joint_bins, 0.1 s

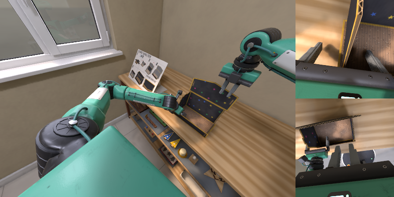R joints 101 13 -82 80 -84 101 -101, 619 10 1055, 5 -1 -100, -18 -98 0, 21. L joints 62 50 -80 116 33 -67 61, 620 192 800, 65 -11 -76, -20 -98 -3, 109. Torso joints 546. Base. Camera 116 55 1343, 56 48 -68, 65 -76 0

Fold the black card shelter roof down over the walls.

128 122 127 107 127 130 113 49 128 128 128 128 128 128 128 254 128 128 128 128
